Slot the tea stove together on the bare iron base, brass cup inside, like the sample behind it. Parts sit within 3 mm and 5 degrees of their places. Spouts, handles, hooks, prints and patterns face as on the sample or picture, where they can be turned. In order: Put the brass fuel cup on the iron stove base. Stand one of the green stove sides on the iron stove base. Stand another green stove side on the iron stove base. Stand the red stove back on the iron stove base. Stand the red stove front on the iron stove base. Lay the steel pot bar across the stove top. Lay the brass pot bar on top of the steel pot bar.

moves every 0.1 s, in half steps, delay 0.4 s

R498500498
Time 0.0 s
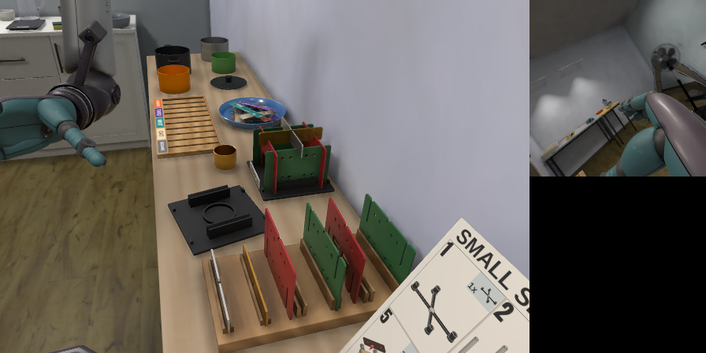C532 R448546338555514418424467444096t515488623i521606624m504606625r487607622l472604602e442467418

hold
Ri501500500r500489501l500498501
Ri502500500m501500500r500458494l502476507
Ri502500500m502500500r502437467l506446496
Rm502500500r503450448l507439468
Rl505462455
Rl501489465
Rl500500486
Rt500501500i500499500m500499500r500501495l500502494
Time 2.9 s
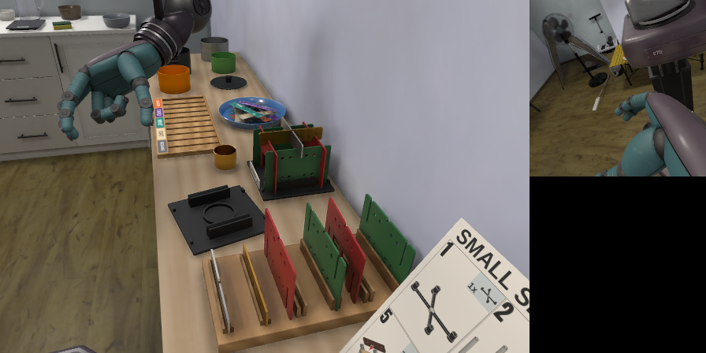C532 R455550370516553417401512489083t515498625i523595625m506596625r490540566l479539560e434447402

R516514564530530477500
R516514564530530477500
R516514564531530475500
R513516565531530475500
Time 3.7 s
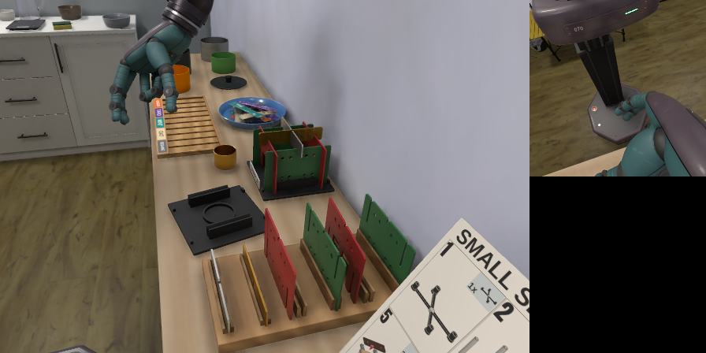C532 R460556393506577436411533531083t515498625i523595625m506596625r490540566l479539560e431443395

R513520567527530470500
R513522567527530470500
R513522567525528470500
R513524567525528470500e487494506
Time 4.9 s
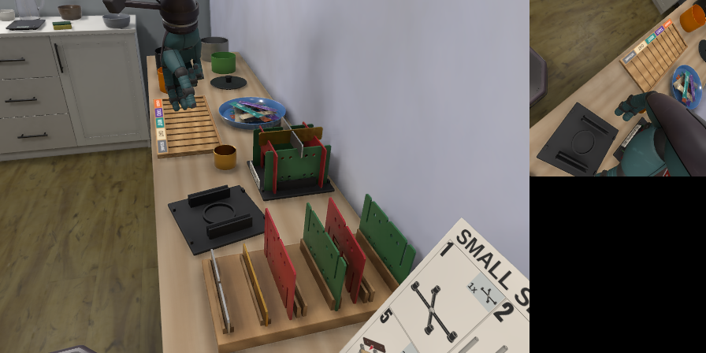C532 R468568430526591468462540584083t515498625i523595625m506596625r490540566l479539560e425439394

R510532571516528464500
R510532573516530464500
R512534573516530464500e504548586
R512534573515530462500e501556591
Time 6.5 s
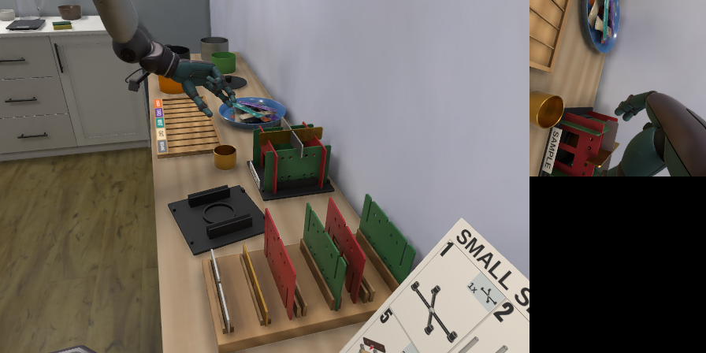C532 R479590478569561461547504588083t515498625i523595625m506596625r490540566l479539560e421472442

hold
hold
hold
hold
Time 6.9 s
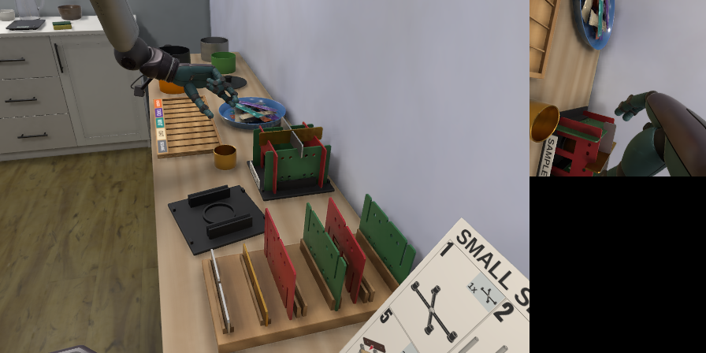C532 R479592481570557458552500586083t515498625i523595625m506596625r490540566l479539560e419478445

R497496495
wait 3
R498500498
R501510496
R501526494
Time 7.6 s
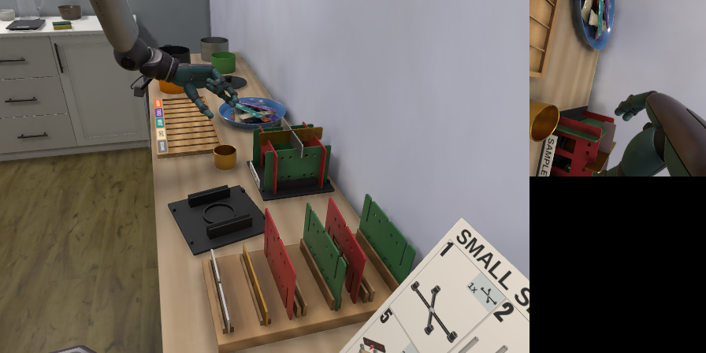C532 R479592481570557458551500586083t515498625i523595625m506596625r490540566l479539560e419478445

R501548492500498500500
R501566492
R501576494
R501576496
R499564496
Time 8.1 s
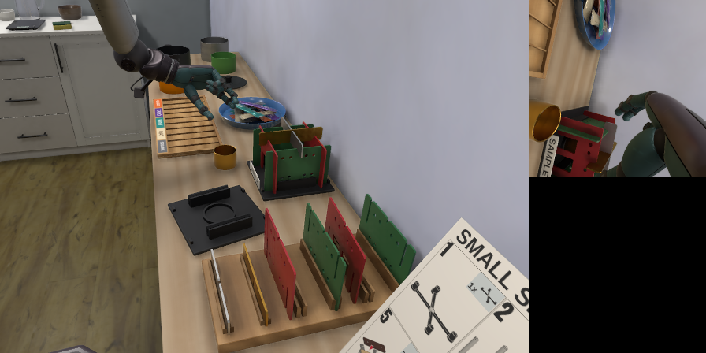C532 R479593481570557458551500586083t515498625i523595625m506596625r490540566l479539560e419479446

R499546496
R498526498
hold
hold
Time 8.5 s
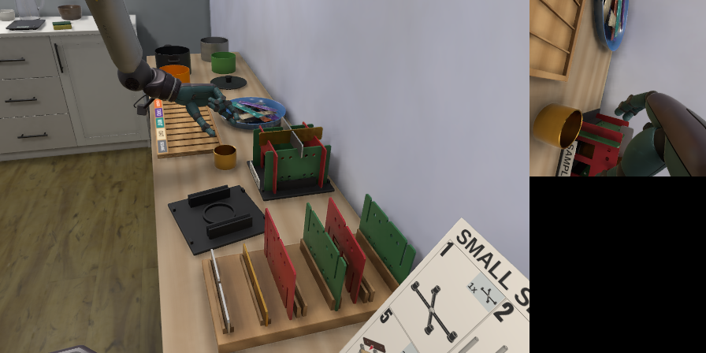C532 R480605480571557458551500586083t515498625i523595625m506596625r490540566l479539560e421489449

hold
hold
R499514496
R501532496
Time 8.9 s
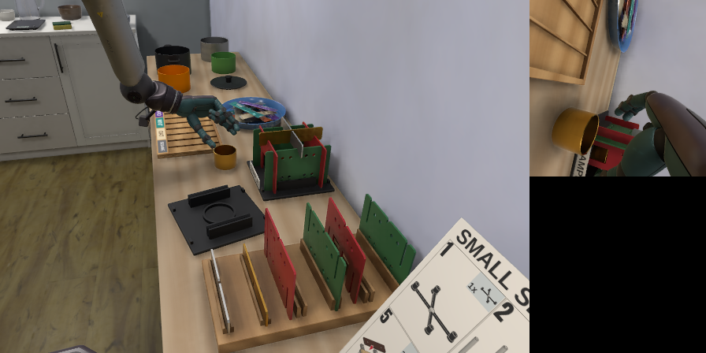C532 R480611480571557458551500586083t515498625i523595625m506596625r490540566l479539560e421495450

R501552496
R500560498t500505500i500494500m500494500
R498556498t500511500i500488500m500488500
R498542498502500500500t500511500i500488500m500488500
R498524498t500510500i500489500m500488500
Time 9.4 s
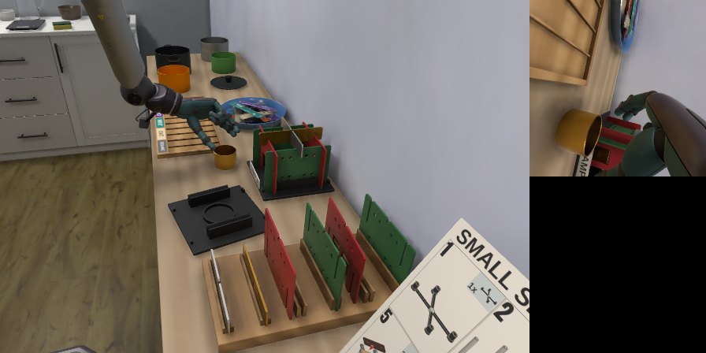C532 R480613480571557458551500586083t515498625i523595625m506596625r490540566l479539560e421497450

Rt500510500i500490500m500489500
Rt500498500i501500500m500495500
R499502496t501504500i500499500m500499500r500500499l500500499
Rt502513499i500497500m500497499r500500497l500500497
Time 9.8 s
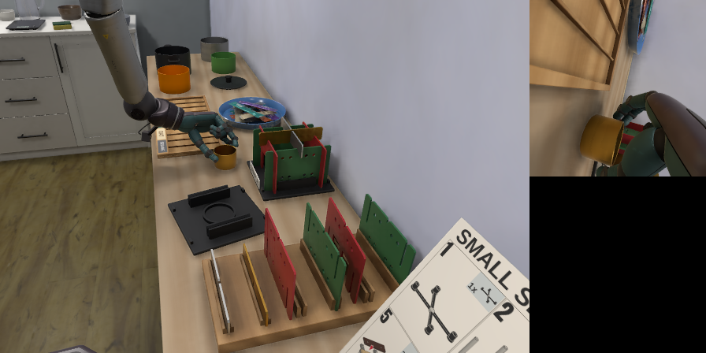C532 R480623480571557458551500586063t515507625i523585625m506585625r490540566l479539560e421506451

Rt502520498i499492499m500494498l501500497
Rt502517498r500500497
Rt502518498i499489499m500490498r500500497l501501498
Rr500500497l501500498
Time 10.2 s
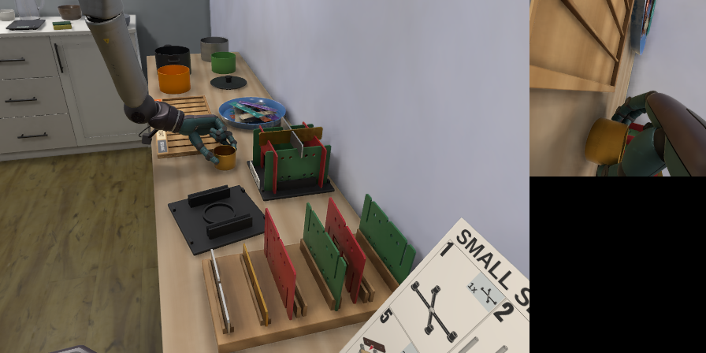C532 R480624480571557459551500586057t514508625i524581626m506580626r490540566l478539560e422508452

Rr500500497l500500498
Rr500500497l500500498
hold
R498492498r500501497l500501498
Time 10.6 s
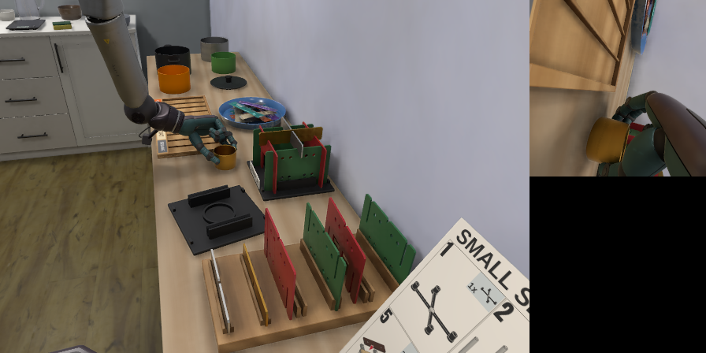C532 R480624480571557459551500586054t514511624i524580625m506580625r490540562l479540556e422508451

R498478498
R499456494500502500500
R501432484500506500500t501519498r499501499l500501498
R500418462500514500500
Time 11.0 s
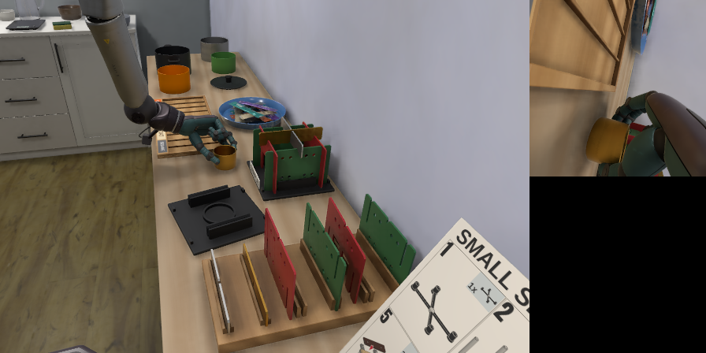C532 R480624480571557459551500586054t514510624i523580626m506580625r490540559l479540554e422508451

R503416434500524500500
R503428409500534500500r500502499
R507444390500540500500
R506460379498544500500
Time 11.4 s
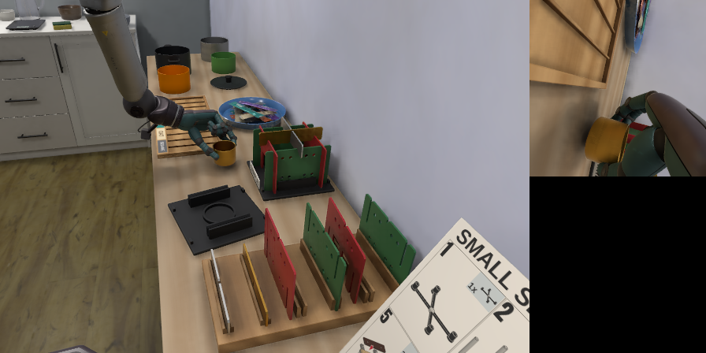C532 R480619479570558458552500586054t516510624i524580626m506579625r490541557l478541552e422502451

R507472375498546500500
R507484375498546500500
R507492377500546500500
R506504379500544500500
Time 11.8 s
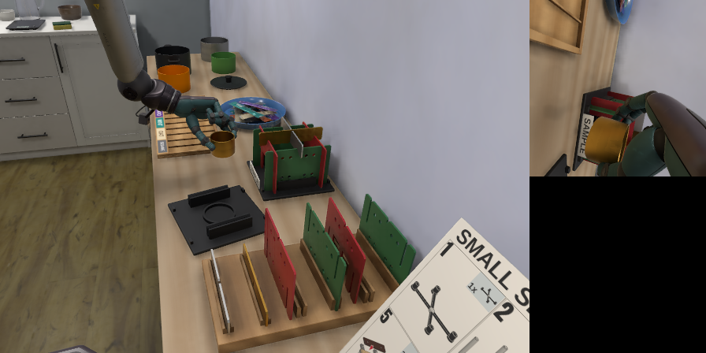C532 R480607466562558447565500576054t516510624i524580626m506579625r490543556l478542551e424489447

R507518386500542500500
R505534399498536500500
R504552419498528500500
R503556446500520500500
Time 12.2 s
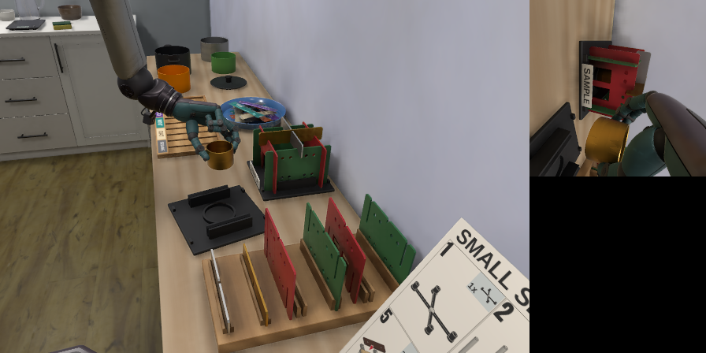C532 R481604445546558433582500557054t516510624i524580626m506579625r490543556l478542551e428485443

R501552470
R500536486
hold
Rt499519498
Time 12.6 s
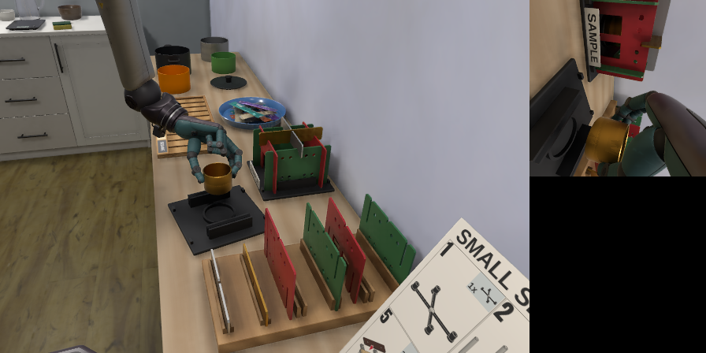C532 R482609428531557424593500538054t516510624i524580626m506579625r490543556l478542551e434489440

R498500498
R498500498
hold
R498500498
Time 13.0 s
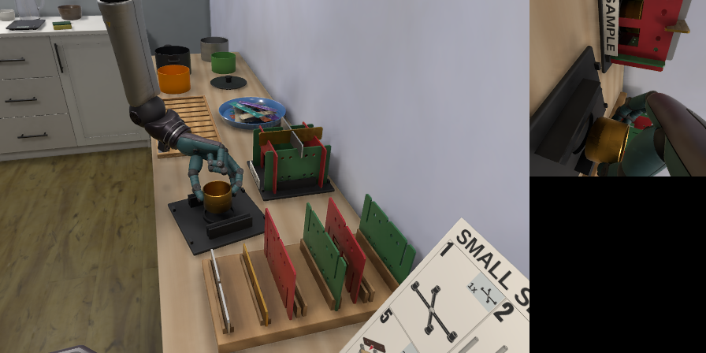C532 R482616424527558423594500533054t516510624i524580626m506579625r490543556l478542551e437496440

R500508498
R500516498502500500500
R502522498
R502522500
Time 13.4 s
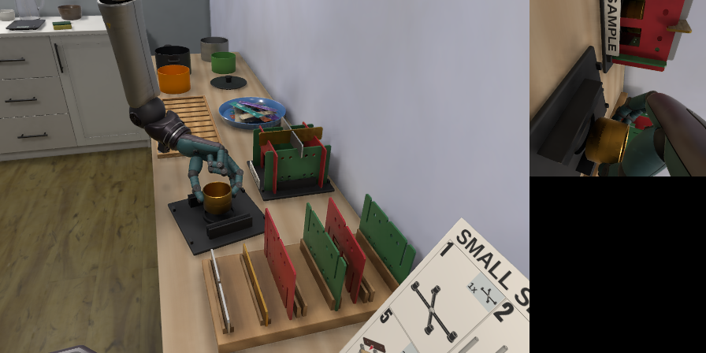C532 R482616424527558423594500533054t515510624i524580626m506579625r490543556l478542551e437496440

R500520500
R498518498
hold
R500506498
